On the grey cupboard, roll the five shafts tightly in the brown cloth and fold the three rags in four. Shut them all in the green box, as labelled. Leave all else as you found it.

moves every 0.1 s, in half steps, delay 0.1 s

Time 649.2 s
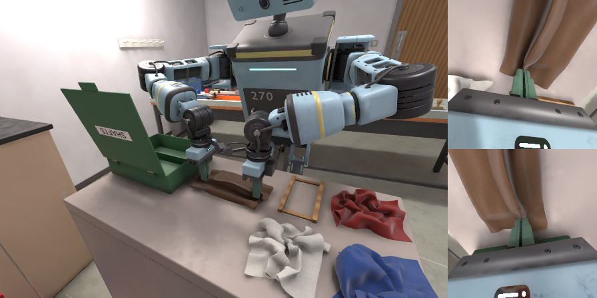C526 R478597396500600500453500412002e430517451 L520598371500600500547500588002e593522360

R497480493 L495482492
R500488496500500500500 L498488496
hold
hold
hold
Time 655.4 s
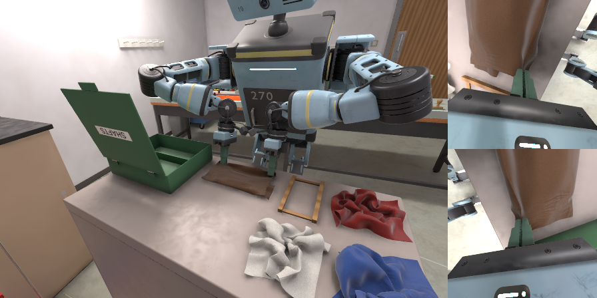C526 R494600426488597477454474415002e429522453 L537601403487597477545526585002e593525361

R504502509 L507502511
R504502509 L507502511501500498500
R505502510 L507502511
R506500509 L505502510
R504500505
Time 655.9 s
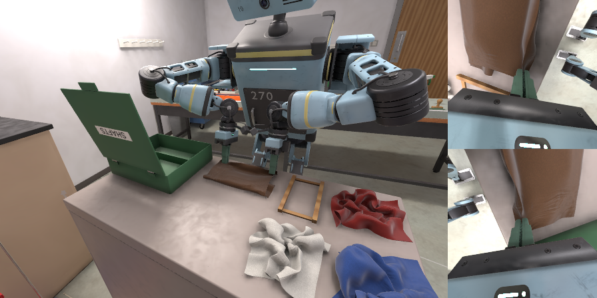C526 R495601428488597477454474415002e430523453 L538601405488597478545525585002e592526361

L502500501
hold
hold
hold
R501500506504500500510 L501500506504500498510
R504500509508500498521 L504500509508500495521
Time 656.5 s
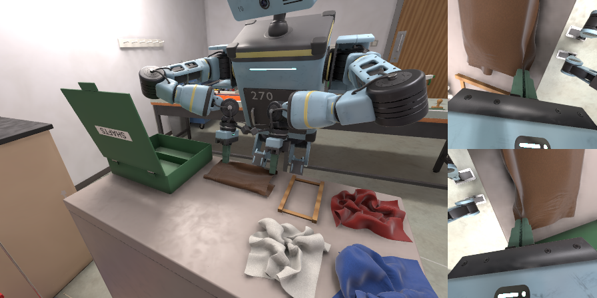C526 R496601429488597477454474415002e430523452 L539601406488597478545525586002e592526361

R505500508510500495500 L505500510508500495500
R505500508510500495515 L505502510509500496516
R504500509509500496500 L505502510509500496500
R504498509508500495505 L505496508508500495505
R503482507508500495500 L503480507508500495500
